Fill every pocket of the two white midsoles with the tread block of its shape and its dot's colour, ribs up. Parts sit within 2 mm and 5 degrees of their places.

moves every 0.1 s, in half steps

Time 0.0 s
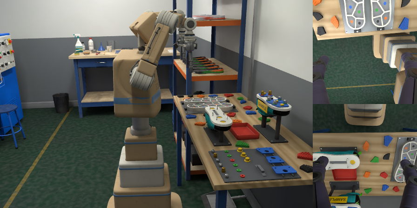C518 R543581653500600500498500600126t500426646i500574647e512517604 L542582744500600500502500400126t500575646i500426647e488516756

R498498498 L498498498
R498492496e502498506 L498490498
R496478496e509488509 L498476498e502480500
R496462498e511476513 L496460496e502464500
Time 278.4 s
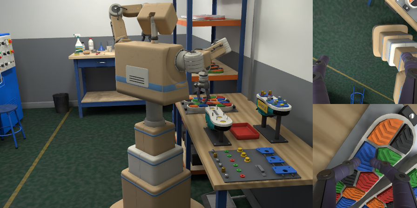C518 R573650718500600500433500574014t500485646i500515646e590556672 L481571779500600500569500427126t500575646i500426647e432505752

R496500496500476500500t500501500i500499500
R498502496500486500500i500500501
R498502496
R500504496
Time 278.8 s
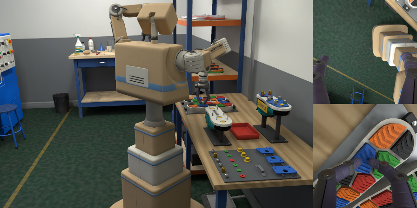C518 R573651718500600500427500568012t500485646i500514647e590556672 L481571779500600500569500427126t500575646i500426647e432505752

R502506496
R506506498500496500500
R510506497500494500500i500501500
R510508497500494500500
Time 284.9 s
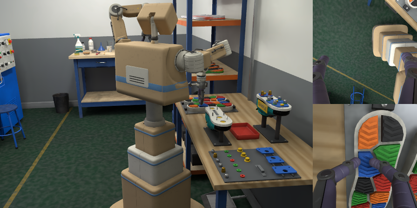C518 R570650717500600501491499600015t500484646i500515647e591559672 L481571779500600500569500427126t500575646i500426647e432505752

R511500507500532500500
R511502507500532500500
R513500507500532500500
R512500505500532500500e490498505
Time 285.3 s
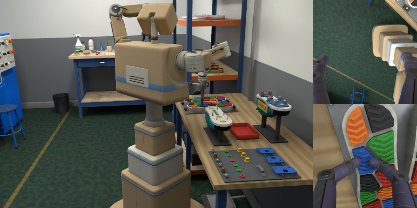C518 R572651719500600500516500599015t500484646i500515647e591561672 L481571779500600500569500427126t500575646i500426647e432505752

R506508502502520498500e494494504
R502514500e496502504
R502514496500500500500e496506504
R504516496i500501500
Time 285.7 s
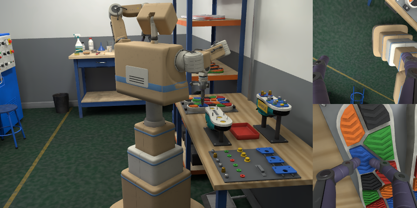C518 R573652719501600501522499598015t500484646i500515646e590559673 L481571779500600500569500427126t500575646i500426647e432505752

R498518498
R494520498
R496526498t500499501
R500528498t500503500i500495499
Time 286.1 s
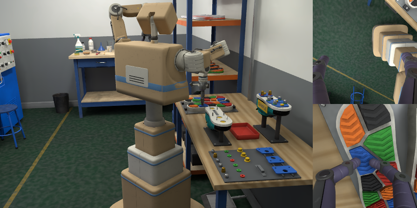C518 R573653719500600500522500598014t500484645i500515645e589560674 L481571779500600500569500427126t500575646i500426647e433505753

R500528496t500507498i500488496
Rt500512496i500481493
Rt500513496i500482492
Rt500509498i500490496
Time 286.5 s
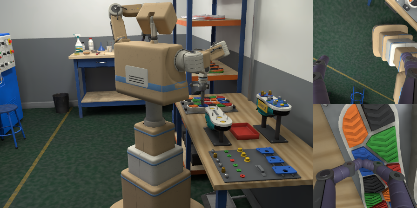C518 R573653718500600499522501598000t500489641i500502641e589561674 L481571778500600500569500427126t500575646i500426647e433505753

R502518506t500486506i500520506
R500504506t500470506i500532506
R502488502t500454503i500542504
R505468484502498500500t500444498i500549500
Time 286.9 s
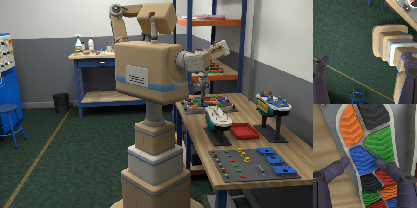C518 R573652720500600500522500598045t500464647i500526646e589560673 L481571780500600500569500427126t500575646i500426647e433505753

R512446469502496500500t500470497i500543497
R518426452502494500500t500498500i500516499e535446457
R526416440502492500500t500511502i500498500e532424445
R531410433500488500500t500510502i500492502e531418433
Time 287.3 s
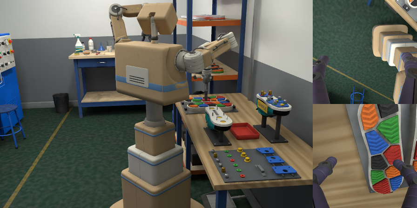C518 R578636709501600502517498599098t500443645i500557646e597548664 L481571779500600500569500427126t500575646i500426647e432505752

R533410431498486500500t500505501i500494501e523422430
R531412433498488500500e514426427
R531410431498488502500e510432423
R531412433498488502500e504436421
